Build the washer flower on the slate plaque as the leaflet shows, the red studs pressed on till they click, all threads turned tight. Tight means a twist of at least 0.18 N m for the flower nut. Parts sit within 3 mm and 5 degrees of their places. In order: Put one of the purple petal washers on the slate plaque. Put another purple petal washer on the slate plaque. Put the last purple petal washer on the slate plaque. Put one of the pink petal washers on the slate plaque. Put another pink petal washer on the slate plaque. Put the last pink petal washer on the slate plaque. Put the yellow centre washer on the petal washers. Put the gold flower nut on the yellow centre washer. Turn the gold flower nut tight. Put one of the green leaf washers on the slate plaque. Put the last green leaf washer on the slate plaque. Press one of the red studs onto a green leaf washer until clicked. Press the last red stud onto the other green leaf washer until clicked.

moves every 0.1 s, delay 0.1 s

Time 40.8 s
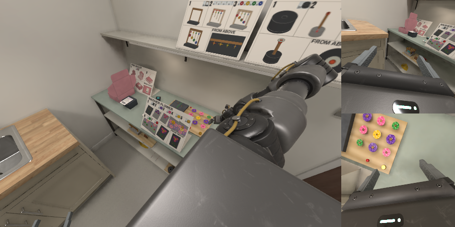C545 R585661388502588547600500495110e612543343 L374663260478507597597505522110e392614148 E452545

R500500500 B571499479
L501500500 B569499479
B566500481
R501500500 B562500482
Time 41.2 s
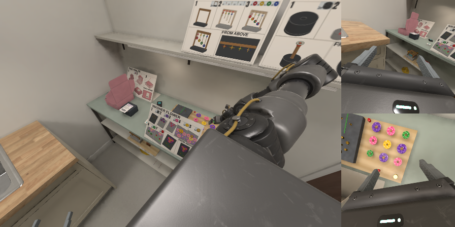C545 R586661388503588547600500495110e615543340 L375663260478507597597505522110e396614144 E452545

B556500481
L500499499 B550500483
B542500487
B535500488
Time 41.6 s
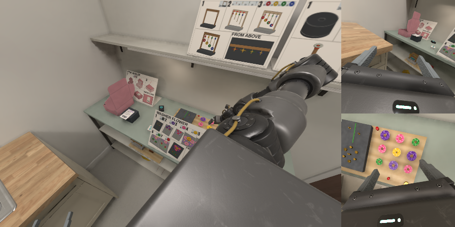C545 R586661388503588547600500495110e615543341 L375663260478507597597505522110e395614145 E452545

B525500491
B517500494
R501499498
hold
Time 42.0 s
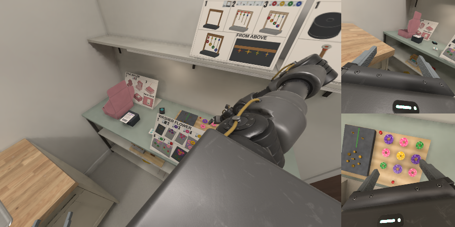C545 R586661388503588547600500495110e613543342 L375663260478507597597505522110e393614146 E452545

hold
hold
hold
hold
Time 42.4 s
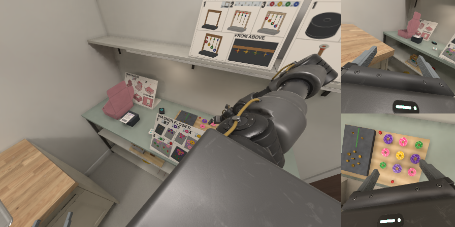C545 R585661388502588547600500495110e612543343 L374663260478507597597505522110e392614148 E452545

hold
hold
hold
R498506500499500500460
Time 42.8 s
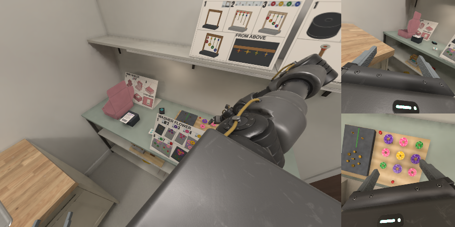C545 R585661388502588547600500495110e613543342 L374663260478507597597505522110e392614147 E452545

R495513501497500500460
R491522501494501500460
R490527501491501501460
R490527501491501501500
